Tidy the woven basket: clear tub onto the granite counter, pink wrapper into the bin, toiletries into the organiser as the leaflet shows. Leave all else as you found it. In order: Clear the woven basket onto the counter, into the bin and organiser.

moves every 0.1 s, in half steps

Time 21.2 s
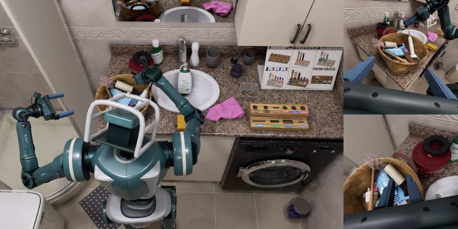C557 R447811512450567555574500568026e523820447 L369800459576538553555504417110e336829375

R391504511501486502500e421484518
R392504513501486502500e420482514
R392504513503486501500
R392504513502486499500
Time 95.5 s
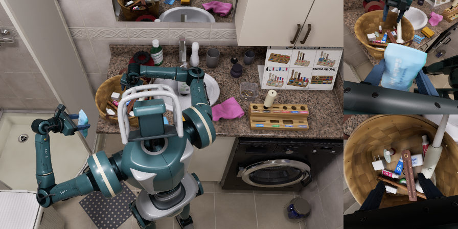C557 R439830498478596515592525471072e526787486 L393802434560562550564500423061e364817350

R500500500500500500497
hold
R500500500500500500497
hold
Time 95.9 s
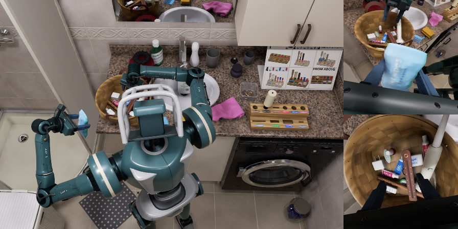C557 R439830498478596515592525471066e526787486 L393802434560562550564500423061e364817350

R500500500500500500497
hold
R500500500500500500497
hold
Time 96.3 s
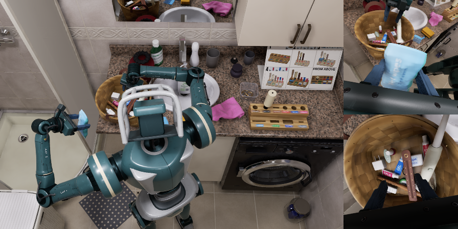C557 R439831498478596515592525471060e526787486 L393802434560562550564500423061e364817350

R500500500500500500497
hold
R500500500500500500497
hold
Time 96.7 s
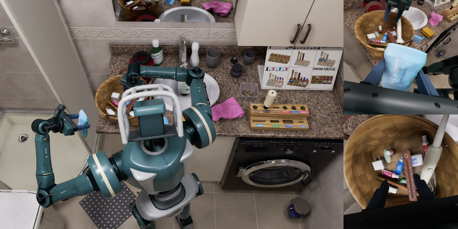C557 R439831498478596515592525471054e526787486 L393802434560562550564500423061e364817350

R500500500500500500497
hold
R500500500500500500497
hold
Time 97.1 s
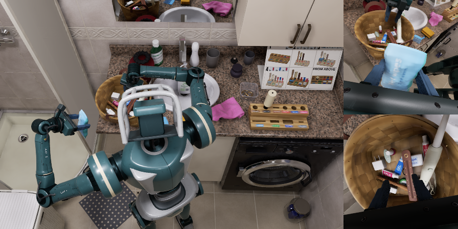C557 R439831498478596515592525471048e526787486 L393802434560562550564500423061e364817350

R500500500500500500497
hold
R500500500500500500497
hold
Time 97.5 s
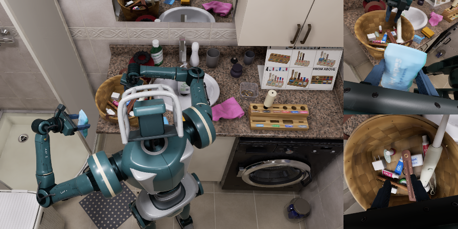C557 R439831498478596515592525471042e526787486 L393802434560562550564500423061e364817350

hold
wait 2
R496510500491500491500
R490528497475500475500
R484540496466498464500
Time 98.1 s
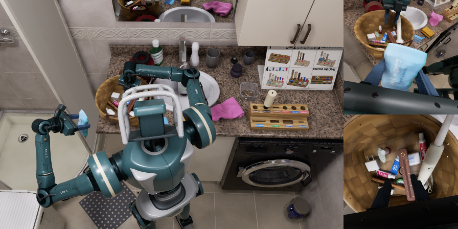C557 R438835498490599503595510469042e520787486 L394801434560562550564500423061e364817350

R482542496462498459500
R487544494468500466500
R493550491475500475500
R501558490486500484500
